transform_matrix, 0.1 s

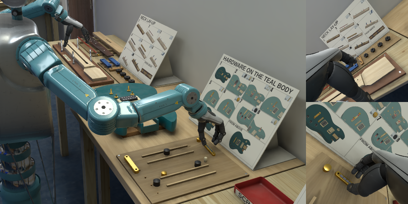R 550 -559 895, 0 -1 -100, 97 -23 0, 24, tips 15 27 125, 24 67 126, 7 66 125. L 420 318 1049, 0 0 -100, -100 0 0, 96, tips 15 12 123, 21 -106 124, 4 -106 125. Base. Camera -294 -1509 1612, 49 77 -41, 85 -53 1
right matrix: 0.230 0.973 0.000 0.550 0.973 -0.230 -0.007 -0.559 -0.007 0.001 -1.000 0.895; gripper: 0.024; thumb: 0.015 0.027 0.125; index: 0.024 0.067 0.126; middle: 0.007 0.066 0.125
left matrix: -0.001 -1.000 0.003 0.420 -1.000 0.001 -0.001 0.318 0.001 -0.003 -1.000 1.049; gripper: 0.096; thumb: 0.015 0.012 0.123; index: 0.021 -0.106 0.124; middle: 0.004 -0.106 0.125
base: 0.000 0.000 0.000

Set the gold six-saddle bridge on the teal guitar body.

right matrix: 0.228 0.974 0.000 0.550 0.974 -0.228 -0.007 -0.559 -0.007 0.002 -1.000 0.877; index: 0.024 0.066 0.125; middle: 0.006 0.066 0.125
left matrix: -0.001 -1.000 0.003 0.420 -1.000 0.001 -0.001 0.318 0.001 -0.003 -1.000 1.048
